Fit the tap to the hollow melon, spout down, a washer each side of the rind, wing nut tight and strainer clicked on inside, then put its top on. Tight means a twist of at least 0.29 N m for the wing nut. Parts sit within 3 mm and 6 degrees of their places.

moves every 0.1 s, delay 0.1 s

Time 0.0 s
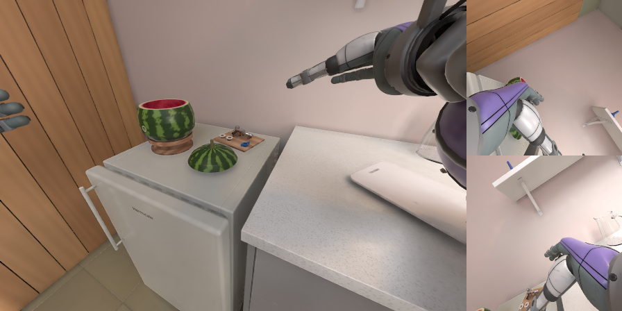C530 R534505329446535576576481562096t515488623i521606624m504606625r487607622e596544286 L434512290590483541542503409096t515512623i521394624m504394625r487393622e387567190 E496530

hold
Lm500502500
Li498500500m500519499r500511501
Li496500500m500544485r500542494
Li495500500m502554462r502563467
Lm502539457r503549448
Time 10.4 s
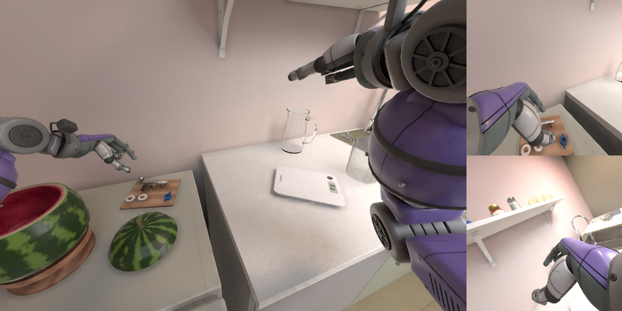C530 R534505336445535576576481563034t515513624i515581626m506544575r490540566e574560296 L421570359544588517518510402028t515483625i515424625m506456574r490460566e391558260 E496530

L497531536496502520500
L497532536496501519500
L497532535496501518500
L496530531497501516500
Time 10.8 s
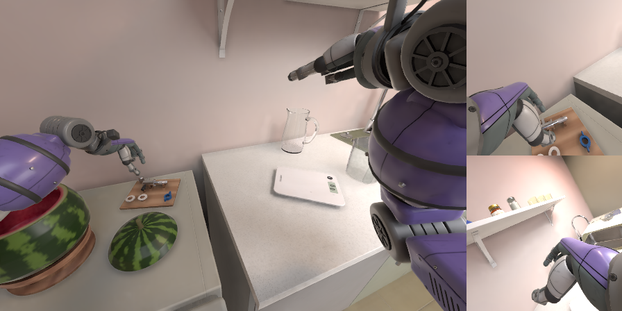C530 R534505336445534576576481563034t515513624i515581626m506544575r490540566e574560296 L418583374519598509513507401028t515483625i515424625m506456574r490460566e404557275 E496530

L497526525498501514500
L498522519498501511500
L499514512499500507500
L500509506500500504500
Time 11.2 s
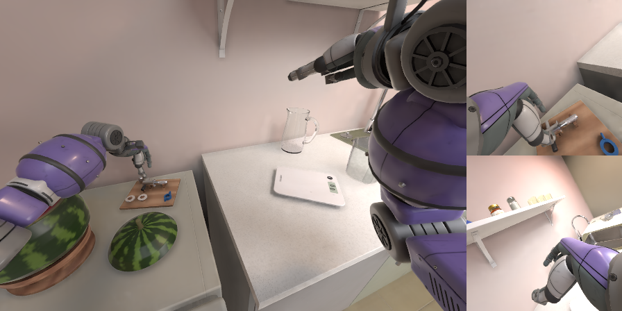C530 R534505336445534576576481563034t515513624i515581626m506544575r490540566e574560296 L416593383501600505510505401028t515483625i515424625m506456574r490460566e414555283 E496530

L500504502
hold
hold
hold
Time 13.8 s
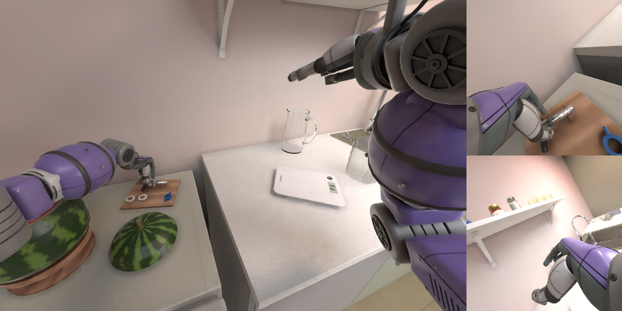C530 R534505337445534576576481563034t515513624i515581626m506544575r490540566e574560296 L416607385499600505510505401015t515473625i515431625m506456574r490460566e414549284 E496530

Lt500500499i500505500
Lt500502500i500502500
Lt500494499i501504499m500500499r500500499
Lt500488497i501509497m500500497r500500497
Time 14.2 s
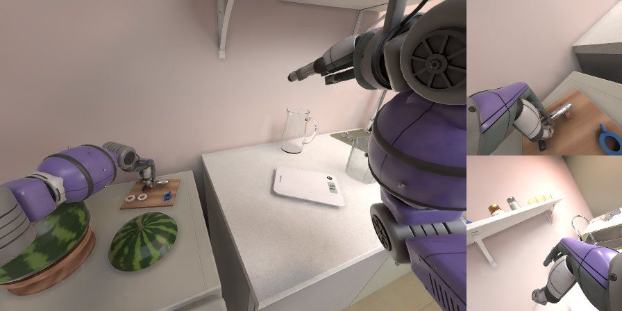C530 R534505337445534576576481563034t515513624i515581626m506544575r490540566e574560296 L416608385499600505510505401012t516473624i515435626m506456574r490460566e414550285 E496530

Lt501484496i502513496
Lt500491498i501507498m500500497r500500497
Lt500496499i500504499m500500497r500500497
Lm500500497
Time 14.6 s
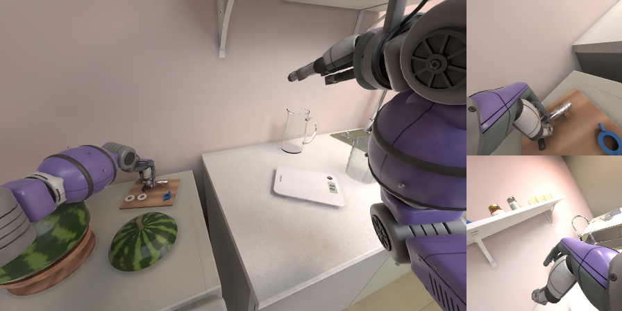C530 R534505337445534576576481563034t515513624i515581626m506544575r490540566e574560296 L416609385499600505510505401008t516469624i516436625m506456571r490460562e414550284 E496530

Lm500500497r500500497
Lm500500497r500499498
hold
L500499500
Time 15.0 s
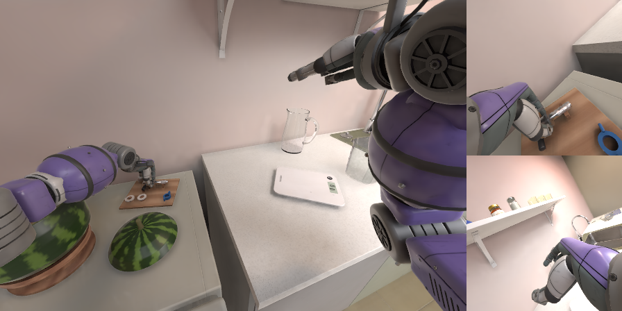C530 R534505337445534576576481563034t515513624i515581626m506544575r490540566e574560296 L416609385499600505510505401008t516470624i515436625m506456566r490459559e414550284 E496530

L500498500t500494499m500500499r500499499
L501495500
L502492500
L503487499
L505482498
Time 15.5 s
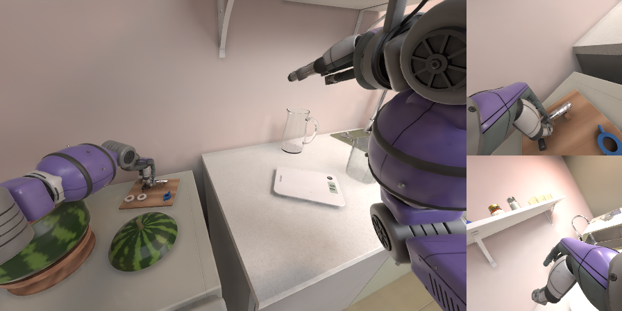C530 R534505337445534576576481563034t515513624i515581626m506544575r490540566e574560296 L417606385499600505510505401008t515469624i515436625m506456566r490458558e413548284 E496530

L509472498t500493498i501507498m500500499r500499499
L514464498t501491498i502509498m500499498e494479500
L518456496t501490497i502510497r500499498
L521450495t501489497i502511497
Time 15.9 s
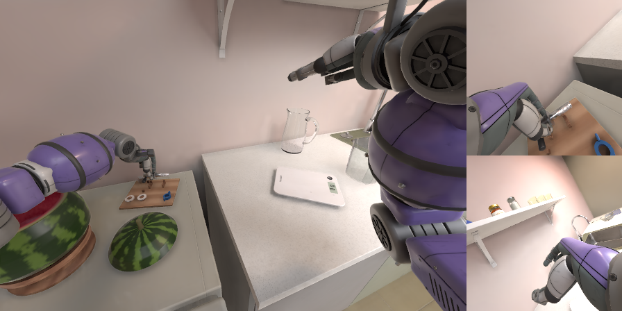C530 R534505337445534576576481563034t515513624i515581626m506544575r490540566e574560296 L421594384499600505510505401008t515469624i516436625m506455564r490457557e410541283 E496530

L522447496t501487496i501512496m500500499
L522446497i501513496
L521447496t501487496e507472504
L521448495
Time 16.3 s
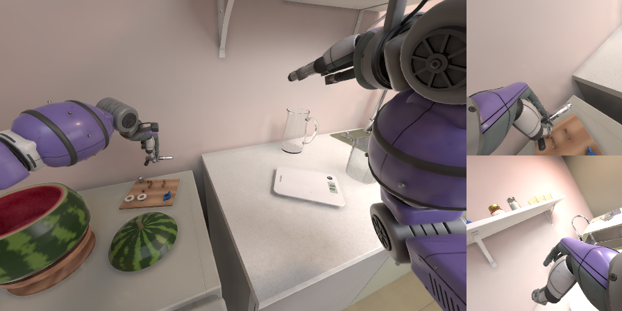C530 R534505337445534576576481563034t515513624i515581626m506544575r490540566e574560296 L430573382499600505510505401007t515468624i515437625m506455563r490457556e411531284 E496530

L519451495
L517459496
L512470498
L507482499
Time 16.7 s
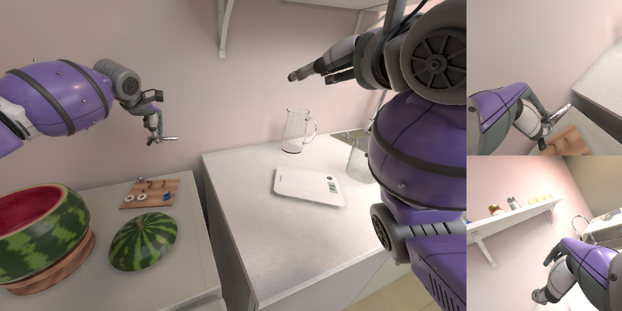C530 R534505337445534576576481563034t515513624i515581626m506544575r490540566e574560296 L437554380499600505510505401007t515468624i515437625m506455563r490457556e415523285 E496530

L503492499
L501497499
L500499500
hold
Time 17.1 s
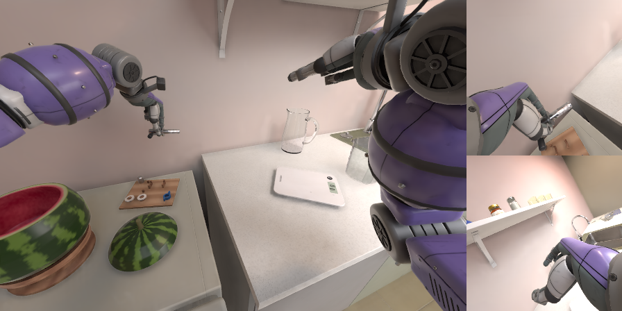C530 R534505337445534576576481563034t515513624i515581626m506544575r490540566e574560296 L439551380499600505510505401007t515468624i515437625m506455563r490457556e416521285 E496530

hold
hold
B500501504
B500504514
B501508529
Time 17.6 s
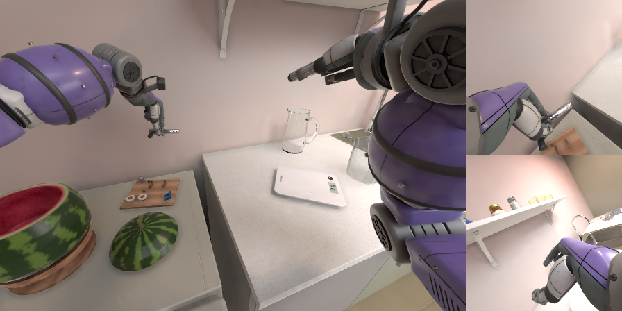C530 R534505337445534576576481563034t515513624i515581626m506544575r490540566e574560295 L439551380499600505510505401007t515468624i515437625m506455563r490457556e416522285 E496530

B501512545
B501515558
B500517568
B500519574
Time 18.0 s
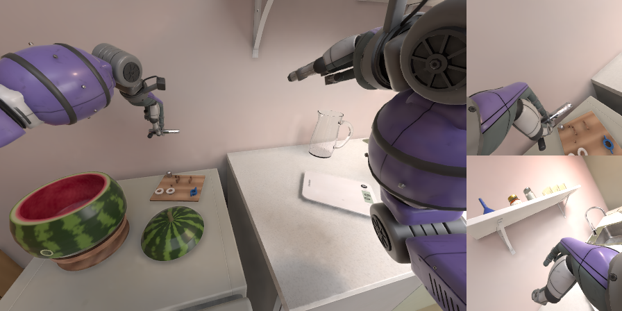C530 R534505337445534576576481563034t515513624i515581626m506544575r490540566e574560295 L439551380499600505510505401007t515468624i515437625m506455563r490457556e416522285 E496530

B500520575
B501520574
B501517567
B501514557
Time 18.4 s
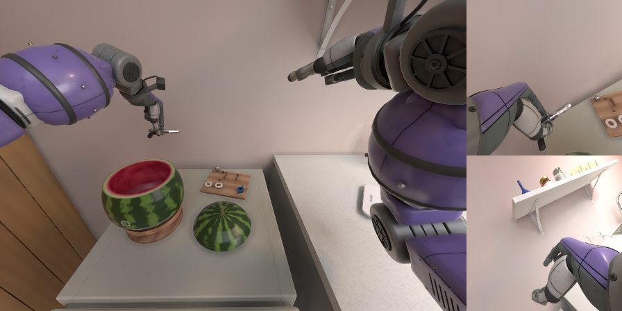C530 R534505337445535576576481563034t515513624i515581626m506544575r490540566e574560296 L439551380499600505510505401007t515468624i515437625m506455563r490457556e416522285 E496530

B500511544
B500508531
B500504515
B501503510
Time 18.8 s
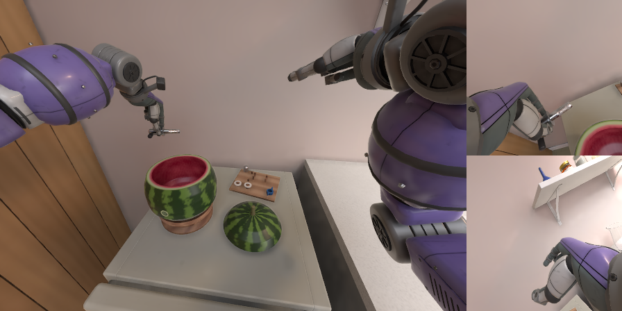C530 R534505337446535576576481563034t515513624i515581626m506544575r490540566e574560296 L439551380499600505510505401007t515468624i515437625m506455563r490457556e416522285 E496530

B503504517
B505507534
B507511549
B508514562
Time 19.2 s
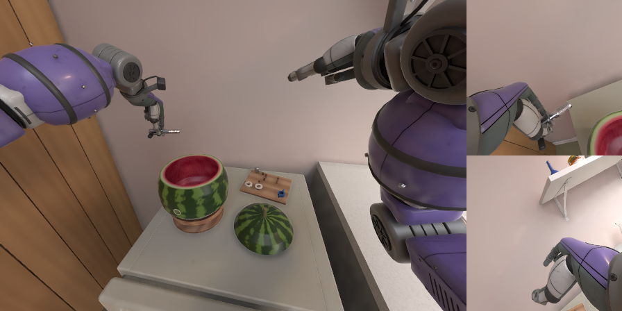C530 R534505337445534576576481563034t515513624i515581626m506544575r490540566e573560296 L439551380499600505510505401007t515468624i515437625m506455563r490457556e415522285 E496530

B509516571
B509517574
B509517573
B509517572
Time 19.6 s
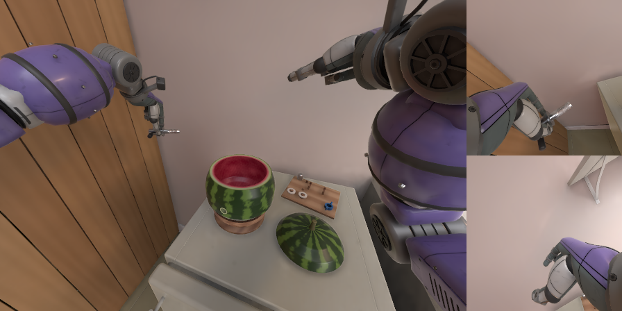C530 R534505337445535576576481563034t515513624i515581626m506544575r490540566e574560296 L439551380499600505510505401007t515468624i515437625m506455563r490457556e416522285 E496530

B508515566
B507512554
B505509542
B504506527
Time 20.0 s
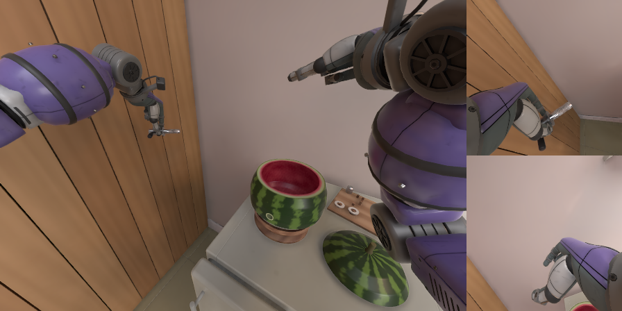C530 R534505337445535576576481563034t515513624i515581626m506544575r490540566e574560296 L439551380499600505510505401007t515468624i515437625m506455563r490457556e416522285 E496530

hold
hold
hold
hold
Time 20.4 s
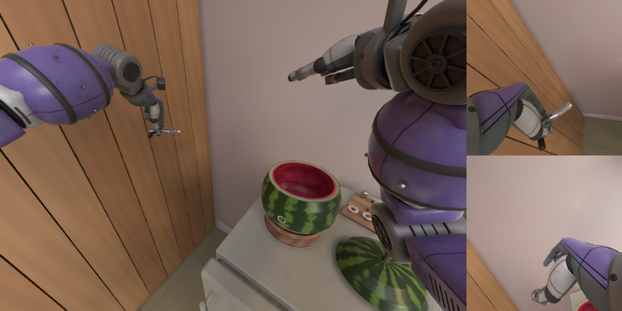C530 R534505337445534576576481563034t515513624i515581626m506544575r490540566e574560296 L439551380499600505510505401007t515468624i515437625m506455563r490457556e416522285 E496530

hold
hold
hold
hold
E497501
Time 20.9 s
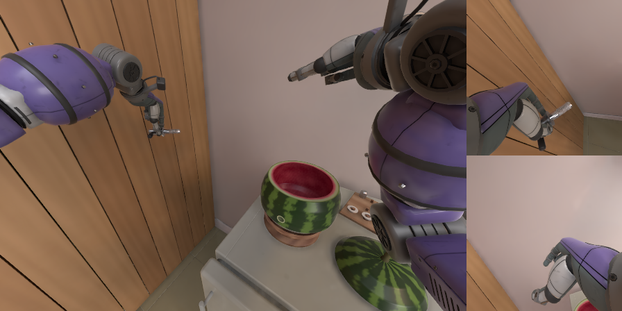C530 R534505337445534576576481563034t515513624i515581626m506544575r490540566e574560296 L439551380499600505510505401007t515468624i515437625m506455563r490457556e416522285 E496530

E478508
E448520
E416532
E399538
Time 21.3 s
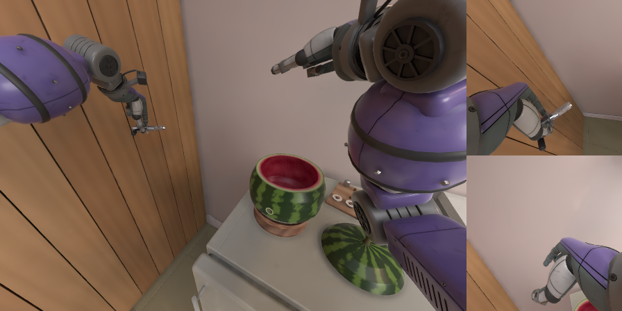C532 R521504340437534570568481571034t515513624i515581626m506544575r490540566e566559304 L422550373498600505521505402007t515468624i515437625m506455563r490457556e410521276 E490532

E403536
E430526
hold
hold
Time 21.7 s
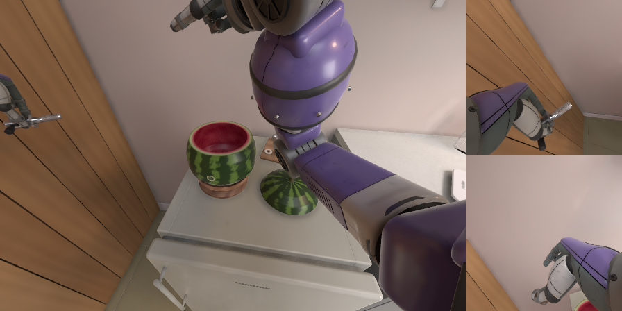C540 R478501340416534541537481591034t515513624i515581626m506544575r490540566e532556323 L373547334497600504556505417007t515468624i515437625m506455563r490457556e399517239 E468541

hold
hold
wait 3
R499500500500500499500
R497501500502499497500
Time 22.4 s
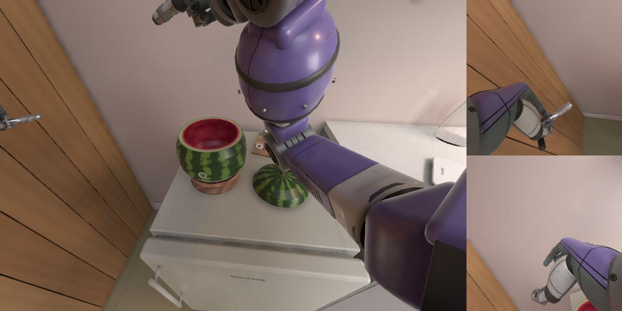C541 R476501340415534540535481592034t515513624i515581626m506544575r490540566e531556324 L372547331497600504558505418007t515468624i515437625m506455563r490457556e398517237 E467541

R493502499504499493500
R490504500507498488500e509491504
R486505501509497483500e514487506
R484510503510497479500e516485506
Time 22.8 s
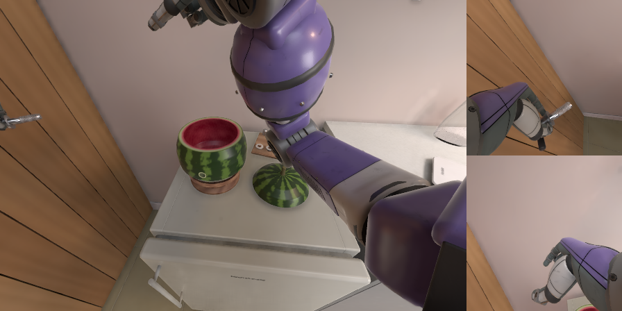C541 R472503340420545541528467590034t515513624i515581626m506544575r490540566e534553326 L372547331497600504558505418007t515468624i515437625m506455563r490457556e398517237 E467541

R484515505511497475500e517483506
R485521509512497471500e521482506
R488526514512497468500e524481505
R493532520512497465500e528479504
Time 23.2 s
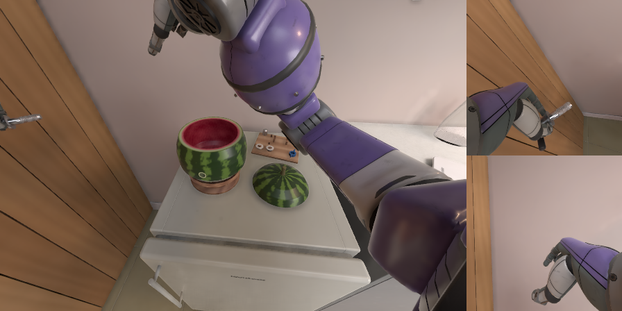C541 R466512344441565548507445583034t515513624i515581626m506544575r490540566e542545328 L372547331497600504558505418007t515468624i515437625m506455563r490457556e398517237 E467541

R501539526510498464500e531479502
R511544533508499463500e534480500
R521547538505500463500e535481498
R532550542503501462500e535482496
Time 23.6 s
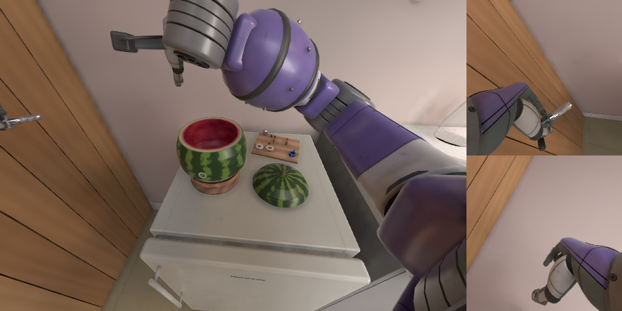C541 R470527355474579556478439576034t515513624i515581626m506544575r490540566e551538329 L372547331497600504558505418007t515468624i515437625m506455563r490457556e398517237 E467541

R542550542500503464500e534484494
R551548540498503467500e534485491
R559548538495504469500e535486489
R563546534493504472500e534489488
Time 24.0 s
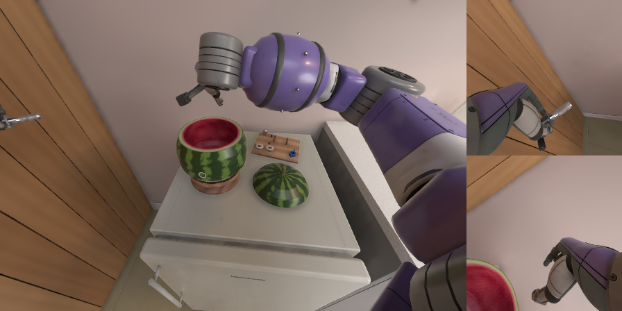C541 R490548373518581556453457577034t515513624i515581626m506544575r490540566e565532326 L372547331497600504558505418007t515468624i515437625m506455563r490457556e398518237 E467541

R563543527492504476500e530493488
R562539521492504480500e527496488
R559535516492503483500e524497488
R551530510492503486500e521499489
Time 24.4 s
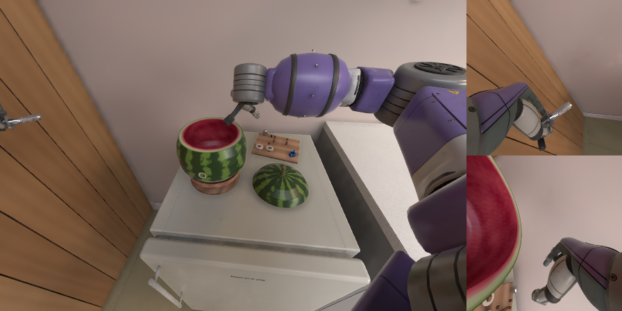C541 R517566383547575546448482583034t515513624i515581626m506544575r490540566e578528321 L372547331497600504558505418007t515468624i515437625m506455563r490457556e398517237 E467541

R544525507492503488500e516499491
R534520504494502492500e512500493
R523512502496501495500
R512507500
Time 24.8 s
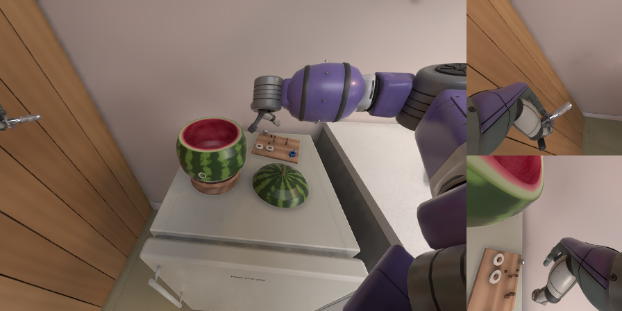C541 R535575386560571537449499586034t515513624i515581626m506544575r490540566e586528317 L372547331497600504558505418007t515468624i515437625m506455563r490457556e398517237 E467541

hold
R500500500
hold
R500500500
R500501500
R500504500
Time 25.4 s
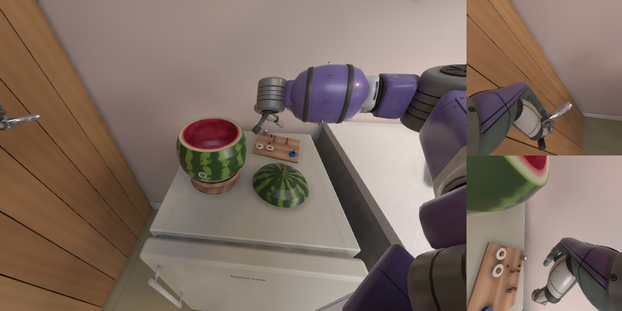C541 R536576386560571536449500586034t515513624i515581626m506544575r490540566e587528317 L372546331497600504558505418007t515468624i515437625m506455563r490457556e398517237 E467541

R500509500
R500516500
R500523500500500499500
R500529500
